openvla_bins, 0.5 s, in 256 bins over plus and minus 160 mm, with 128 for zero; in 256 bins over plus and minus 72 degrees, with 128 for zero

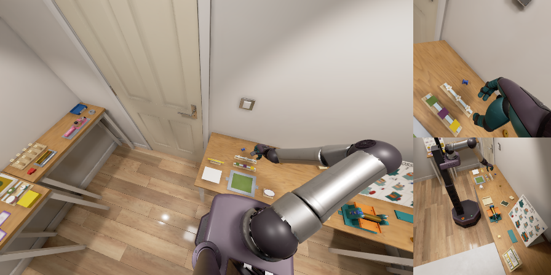R 344 119 962, -1 57 82, 5 -82 57, 36, tips 15 21 124, 24 72 125, 6 72 125, -10 41 66, -21 39 59. Base. Camera 1823, 0 -55 -83

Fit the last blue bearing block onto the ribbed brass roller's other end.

108 104 175 128 160 174 94 128 128 128 128 128 128 128 128 128 128 128 128 128 128 128 128 128 128
